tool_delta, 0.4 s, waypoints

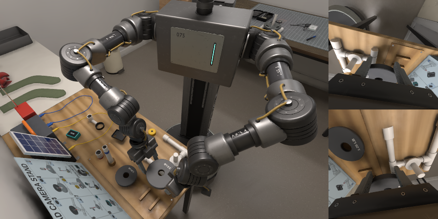R -76 738 374, 23 95 -22, 67 1 75, 61. L 18 734 291, -24 95 21, -66 0 -75, 61. Base. Camera 1587, -2 73 68, 100 2 0

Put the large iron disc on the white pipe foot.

R495577481500497500499 L479422488500498501499 B501500500
